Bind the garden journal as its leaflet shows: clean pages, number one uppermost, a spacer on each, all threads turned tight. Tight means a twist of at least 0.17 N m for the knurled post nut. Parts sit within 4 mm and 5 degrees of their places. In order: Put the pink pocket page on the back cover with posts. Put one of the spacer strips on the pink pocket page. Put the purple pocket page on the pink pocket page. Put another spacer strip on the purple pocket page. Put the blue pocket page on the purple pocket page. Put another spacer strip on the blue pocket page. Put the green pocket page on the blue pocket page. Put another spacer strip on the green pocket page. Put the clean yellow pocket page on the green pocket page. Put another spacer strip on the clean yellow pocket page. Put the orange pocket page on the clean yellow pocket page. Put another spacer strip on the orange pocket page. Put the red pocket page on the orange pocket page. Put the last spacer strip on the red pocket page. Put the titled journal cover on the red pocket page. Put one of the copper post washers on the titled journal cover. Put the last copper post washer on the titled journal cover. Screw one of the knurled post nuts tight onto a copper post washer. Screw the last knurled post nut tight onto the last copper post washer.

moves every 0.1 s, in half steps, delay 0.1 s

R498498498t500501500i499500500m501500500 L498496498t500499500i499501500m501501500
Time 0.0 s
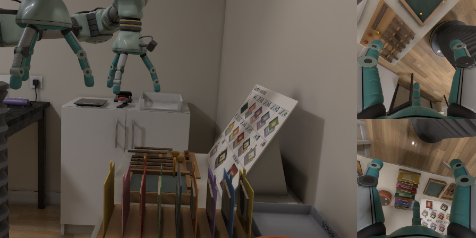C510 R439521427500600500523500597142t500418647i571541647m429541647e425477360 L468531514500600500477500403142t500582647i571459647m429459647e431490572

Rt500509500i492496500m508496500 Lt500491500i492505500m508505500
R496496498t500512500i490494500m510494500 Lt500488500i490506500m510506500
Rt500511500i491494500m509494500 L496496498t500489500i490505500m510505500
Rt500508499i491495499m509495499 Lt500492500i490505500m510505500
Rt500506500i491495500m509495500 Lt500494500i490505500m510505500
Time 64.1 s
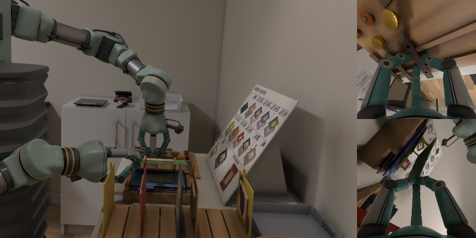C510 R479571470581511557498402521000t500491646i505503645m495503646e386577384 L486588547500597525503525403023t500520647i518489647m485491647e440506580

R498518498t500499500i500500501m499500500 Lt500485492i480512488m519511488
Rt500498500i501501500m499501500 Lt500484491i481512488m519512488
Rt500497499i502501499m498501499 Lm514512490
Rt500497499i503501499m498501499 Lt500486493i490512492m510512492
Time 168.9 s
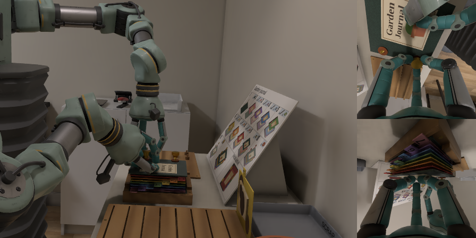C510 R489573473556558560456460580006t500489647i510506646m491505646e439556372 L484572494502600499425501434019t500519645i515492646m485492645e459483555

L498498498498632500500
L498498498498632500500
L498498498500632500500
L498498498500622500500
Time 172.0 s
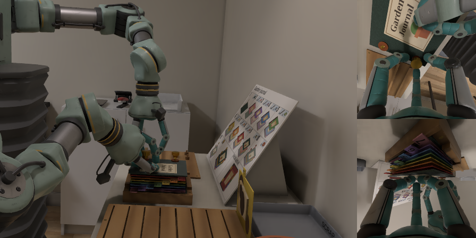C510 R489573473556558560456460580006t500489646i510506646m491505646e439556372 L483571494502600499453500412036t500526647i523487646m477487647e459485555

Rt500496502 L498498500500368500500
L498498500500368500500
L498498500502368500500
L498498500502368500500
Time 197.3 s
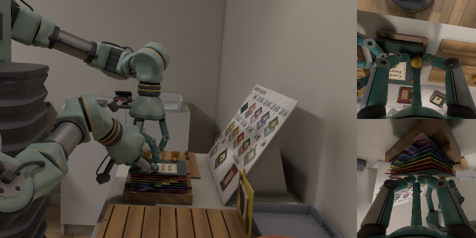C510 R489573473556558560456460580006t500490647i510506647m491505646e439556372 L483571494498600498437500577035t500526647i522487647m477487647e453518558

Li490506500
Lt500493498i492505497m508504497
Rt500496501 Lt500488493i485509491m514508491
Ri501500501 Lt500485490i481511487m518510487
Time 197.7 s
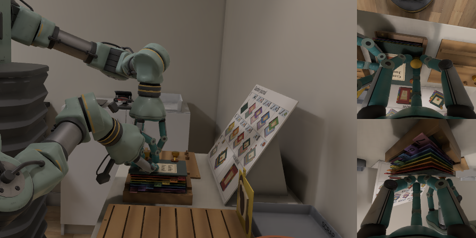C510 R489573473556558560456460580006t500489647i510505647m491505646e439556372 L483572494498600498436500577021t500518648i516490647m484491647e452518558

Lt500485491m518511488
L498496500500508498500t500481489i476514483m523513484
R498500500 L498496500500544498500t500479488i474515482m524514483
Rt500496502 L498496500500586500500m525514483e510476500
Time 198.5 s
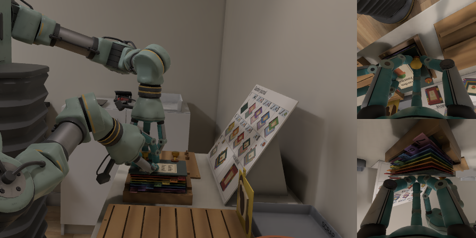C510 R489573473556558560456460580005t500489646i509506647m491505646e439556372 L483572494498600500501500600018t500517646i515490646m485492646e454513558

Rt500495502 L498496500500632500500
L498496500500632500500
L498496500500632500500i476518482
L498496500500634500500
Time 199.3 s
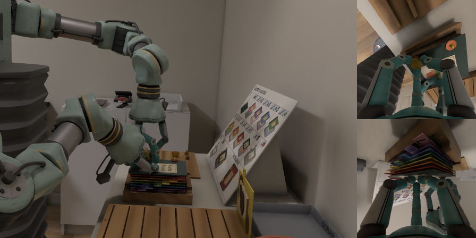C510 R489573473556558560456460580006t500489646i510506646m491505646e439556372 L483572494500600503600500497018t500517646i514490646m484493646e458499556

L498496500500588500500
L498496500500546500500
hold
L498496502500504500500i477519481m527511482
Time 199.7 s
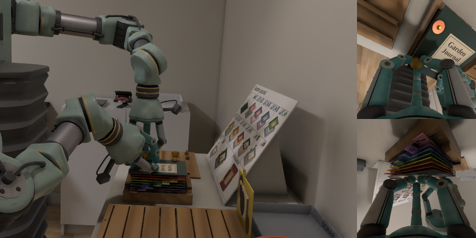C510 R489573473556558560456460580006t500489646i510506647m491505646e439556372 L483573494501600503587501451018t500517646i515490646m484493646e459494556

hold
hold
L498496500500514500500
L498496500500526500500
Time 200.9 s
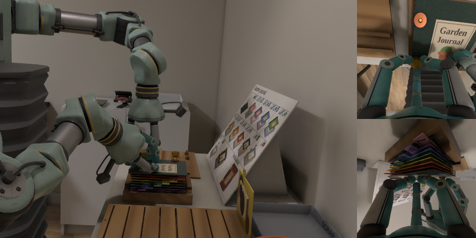C510 R489573473556558560456460580005t500489646i509505647m491505646e439556372 L483572494502600502557501418018t500517646i515491645m485492645e459491555

L498496500500540500500
L498494500500540500500
L498494500500540500500
L498494500500540500500i477520482
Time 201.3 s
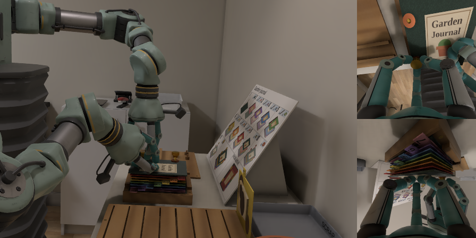C510 R489573473556558560456460580006t500489646i509505647m491505646e439556372 L483573494502600502535501407018t500517646i515491645m485492645e459489555

L498496500500540500500
L498496500500540498500
R498502500 L498496500500540500500
L498494500500540500500
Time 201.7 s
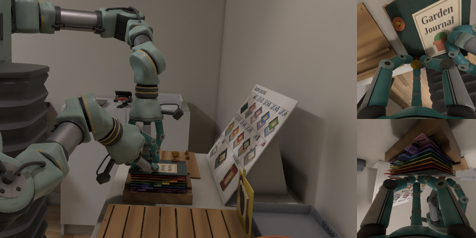C510 R489573473556558560456460580005t500489646i509506647m491505646e439556372 L483573494502600501512501401018t500517646i515491646m485492645e460488555

L498494500500540500500
Ri502500499 L498496500500540500500
L498496500500540500500
L498496500500540500500
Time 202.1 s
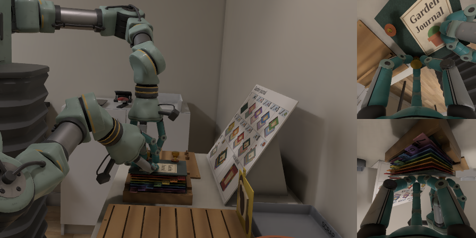C510 R489573473556558560456460580006t500489646i510505646m491505646e439556372 L483573494502600501488501401018t500517646i515491646m485492645e460486555

L498494500500540500500
Rt500495503i501500501 L498494500500540500500
Ri500500501 L498496500500540500500
L498496500500540500500
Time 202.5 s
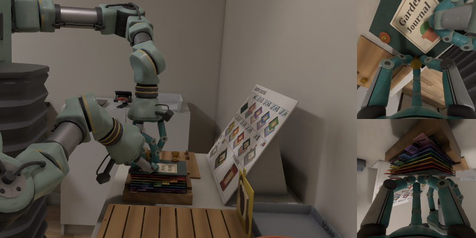C510 R489573473556558560456460580006t500489647i510506646m491505646e439556372 L483572494502600500465501406018t500517646i515491646m485492645e460485554

Rt500495502i500500501 L498494500500540500500
L498494500498540500500
L498496500498540500500
R498502500 L498496500500540500500
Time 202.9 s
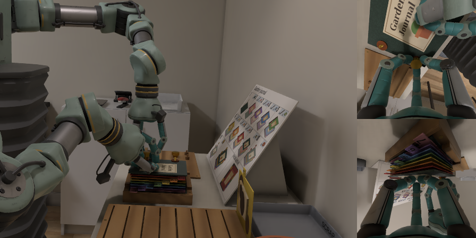C510 R489573473556558560456460580006t500489647i510506647m491505646e439556372 L483572494502600499444500417018t500517646i515491646m485492645e460483554

L498496500500540500500
Ri500499500 L498494498500542500500
L498494498500542500500
L498494500500540498500
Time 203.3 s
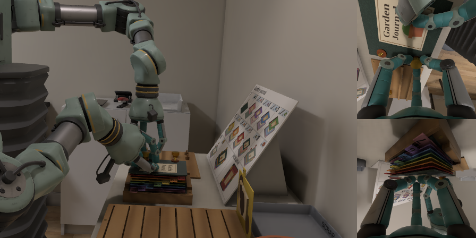C510 R489573473556558560456460580006t500489647i510506647m491505646e439556372 L483572494502600498426500433018t500517646i515491646m485492645e460482554

L498496500500540498500
L498496500500540500500i477521481m528509483
L498496500500540500500
L498496500500540500500i480523481m530507482
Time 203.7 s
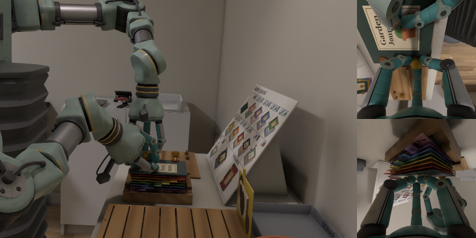C510 R489573473556558560456460580005t500489647i510505647m491505646e439556372 L483573494502600498412501452018t500517646i513489645m483494646e460481553

L498498500500492500500
Ri500501500 L498498500500478500500
Li481525481m531505482
hold
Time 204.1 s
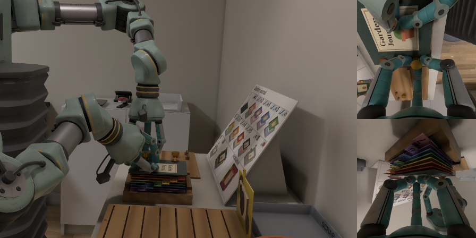C510 R489573473556558560456460580005t500489647i510505647m491505646e439556372 L483573494502600498412500452018t500517646i513489645m483494646e460481553

hold
Rt500495501 L498496500500506500500
L498496500500508500500t499480489i481525481
hold
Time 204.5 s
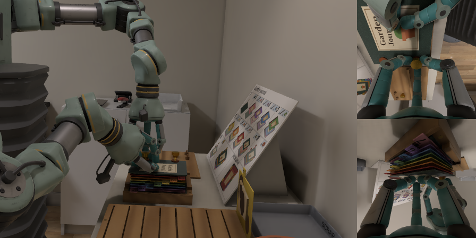C510 R489573473556558560456460580006t500489646i509506647m491505646e439556372 L483573494501600498412500452018t500517646i513489645m484494646e460481553

Ri500499500
L498498500500504498500t499480489i481526481m531505482
Rt500495503
hold
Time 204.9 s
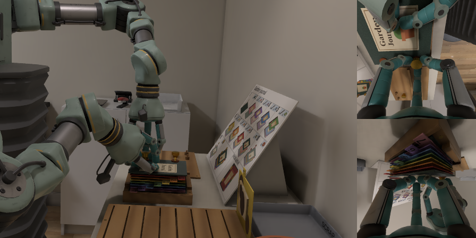C510 R489573473556558560456460580006t500489646i509506647m491505646e439556372 L483573494502600498412501453018t500517646i514490645m484494646e460481553

L498496500500502500500
hold
Lt499479489i481527481m531504482
hold
Lt499484492i482519485m524507487
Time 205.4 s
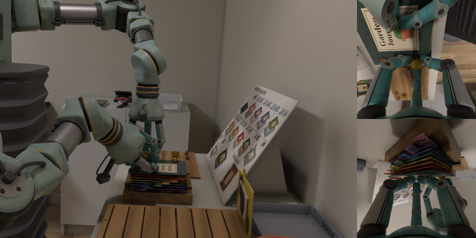C510 R489573473556558560456460580005t500489646i509505647m491505646e439556372 L483573494502600498412501453018t500517646i514490645m484493646e460481553

Lt500495498i493505497m509501497
Lt500501500i499497500m499500500
Lt500502500i501497500m499498500
Lt500503500i502497500m498498500
Lt500504500i503497500m498497500
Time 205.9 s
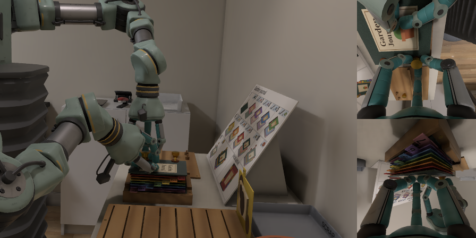C510 R489573473556558560456460580005t500489646i509505647m491505646e439556372 L483572494502600498411501454023t500519646i516490646m481493646e460480553

Lt500505500i504497500m497496500
Li504498500m498496500
hold
hold
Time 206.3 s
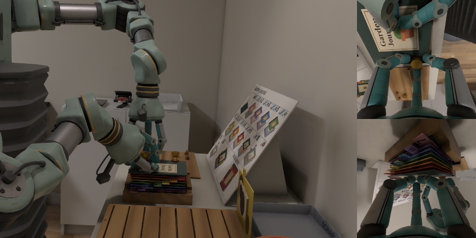C510 R489573473556558560456460580005t500489646i509505647m491505646e439556372 L483572494502600498411501454032t500524646i520487646m479489646e460480553

hold
Lm500499500
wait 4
L498498498500494500500
L498498498500460500500i501501500
Rt500495502 L498498498500422500500
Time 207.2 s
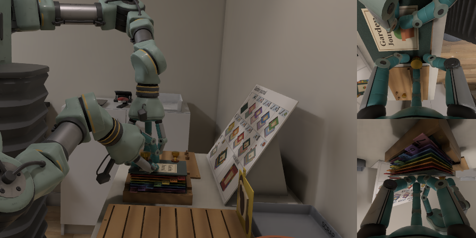C510 R489573473556558560456460580005t500489646i509505647m491505646e439556372 L483572494502600498412501452034t500525646i521487646m478487646e460480553

L496496500500392500500
L496496502500382500500
L498496500500380500500
L498498500500380500500
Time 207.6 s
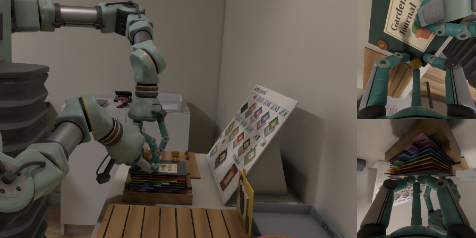C510 R489573473556558560456460580005t500489646i509505647m491505646e439556372 L483572494502600499456500410034t500525646i522488646m478487646e460483554

L500496500502380500500
L498496500500380500500
L498496500500380500500
L498496500500380500500
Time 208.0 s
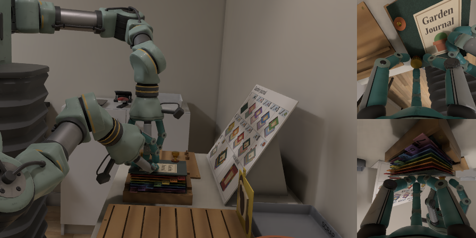C510 R489573473556558560456460580005t500489646i509505647m491505646e439556372 L483572494502600501526500403034t500525646i522488646m478487646e459488555

L498496500502380500500
L498496500502380500500
L498496500500380500500
L500492500500386500500
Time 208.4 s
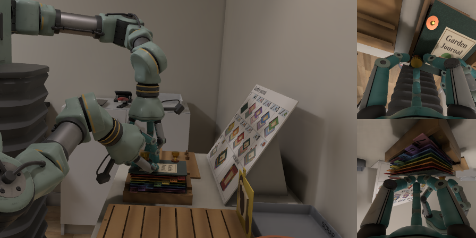C510 R489573473556558560456460580005t500489646i509505647m491505646e439556372 L483572494501600503583501444034t500525646i522488646m478487646e459492556

L500476504500418500500
L504460516500452500500
L513462550500470498500
L524476587500468500500
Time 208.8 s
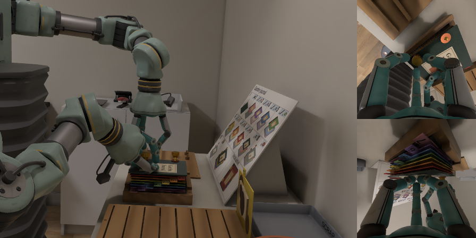C510 R489573473556558560456460580005t500489646i509505647m491505646e439556372 L484568496499600502599501488034t500525646i522488646m478487646e458495557

L533490617500460500500
L537496629500456500500
L537496631500454498500
L537498631500454498500
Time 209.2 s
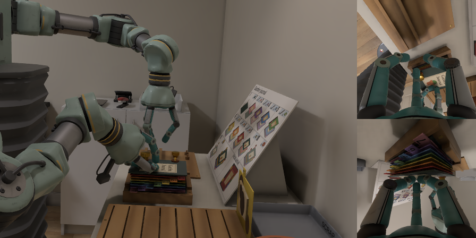C510 R489573473556558560456460580005t500489646i509505647m491505646e439556372 L490566515499600502599501511034t500525646i522488646m478487646e451493569

L537498631500454498500
L537498631500454500500
L537498629500454500500
L537498627500454500500
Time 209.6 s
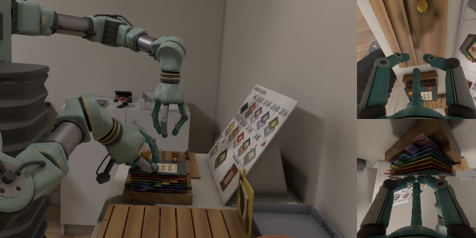C510 R489573473556558560456460580005t500489646i509505647m491505646e439556372 L497566538499600501592501538034t500525646i522488646m478487646e443493579

L533506613500456498500
L526514593500458498500
L518524568500460498500
L511532546500462498500
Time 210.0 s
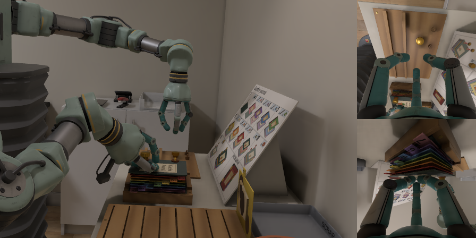C510 R489573473556558560456460580005t500489646i509505647m491505646e439556372 L502568557499600500579501561034t500525646i522488646m478487646e439494583

Rt500496502 L507538526502464498500
L502542512502468500500
L500538504500472500500
L498530498500478500500
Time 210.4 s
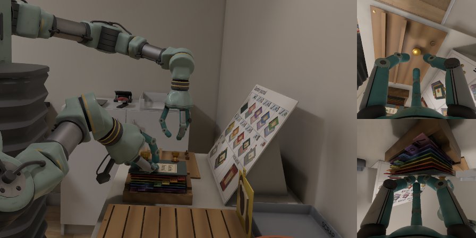C510 R489573473556558560456460580005t500489646i509505647m491505646e439556372 L504575562499600500565500576034t500525646i522488646m478487646e438498583

L498518498500486498500
L498510498
L498502498500496500500
L498500498500498500500
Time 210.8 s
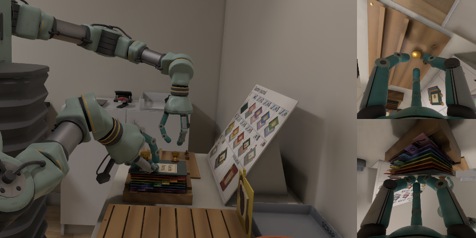C510 R489573473556558560456460580005t500489646i509505647m491505646e439556372 L504578562500600500558500581034t500525646i522488646m478487646e438501582

hold
hold
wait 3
L498512498
L498530498
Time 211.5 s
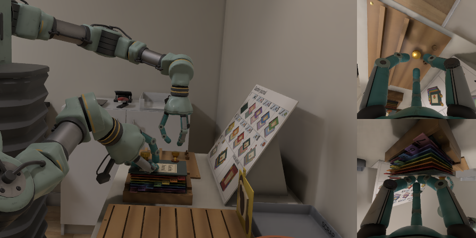C510 R489573473556558560456460580005t500489646i509505647m491505646e439556372 L504579562500600500557500582034t500525646i522488646m478487646e438502582

L498544496
L498544496
L498536498
L498528498
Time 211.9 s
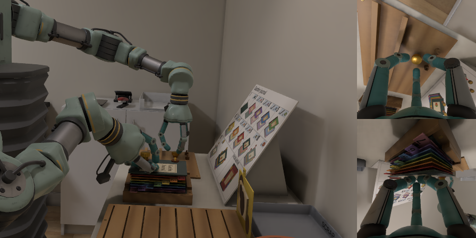C510 R489573473556558560456460580005t500489646i509505647m491505646e439556372 L504586562499600500558501582034t500525646i522488646m478487646e439505581

hold
L498506498
hold
Lt500497500i497501500m503502500
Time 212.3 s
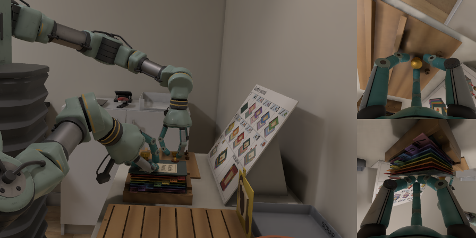C510 R489573473556558560456460580005t500489646i509505647m491505646e439556372 L504589562500600500557500582034t500525646i522488646m478487646e439508580

Lt500496500m504502500
Lt500496500i497502500m504502500
Lt500496500i497502500m504502500
Lt500496500i497502500m503502500
Li497502500
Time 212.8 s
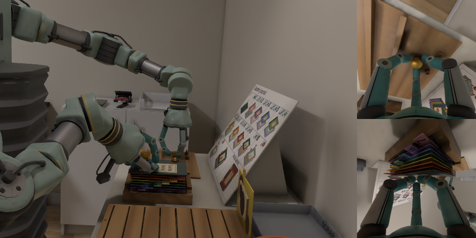C510 R489573473556558560456460580005t500489646i509505647m491505646e439556372 L504589562500600500558500582026t500520646i519489646m482489646e439508580

Lt500498499i497502499m504503498
Lt500493497i491505496m510506495
Lt500491495i489506494m513508493
Lt500492496i490505495m510506494
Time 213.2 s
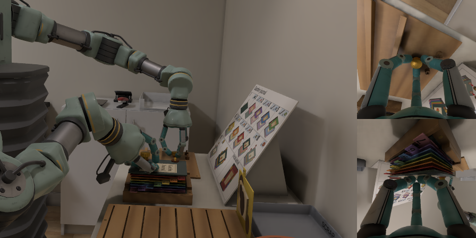C510 R489573473556558560456460580005t500489646i509505647m491505646e439556372 L504589562500600500558500582021t500518646i517491646m484491646e439508580

Lt500493497i492504496m509506495
hold
Li491505495m510506495
hold
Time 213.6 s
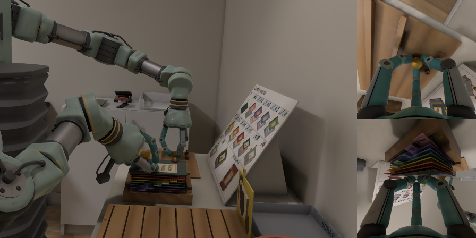C510 R489573473556558560456460580005t500489646i509505647m491505646e439556372 L504589562500600500557500582020t500518646i516491646m485491646e439508580

hold
hold
L498494498
L498482498t500492496
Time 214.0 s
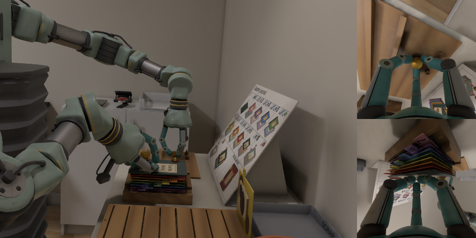C510 R489573473556558560456460580005t500489646i509505647m491505646e439556372 L504589562500600500558500582020t500518646i516491645m485491646e439508580

L498464496
L498442490500492500500
L496422482500486500500
L495400470500476500500t500491496i490506495m511507494
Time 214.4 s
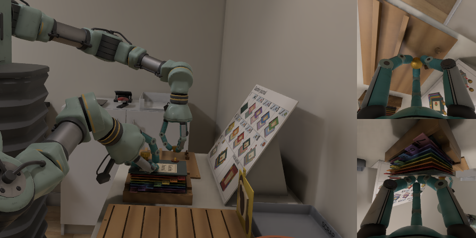C510 R489573473556558560456460580005t500489646i509505647m491505646e439556372 L504583561500600500556500583020t500518646i516491645m485491646e439505581

L493386458500470500500
L494392432500464500500t500490496i489506495m512508494
L496412406500460502500
L497446380500458502500t500489495i487507493m514509492
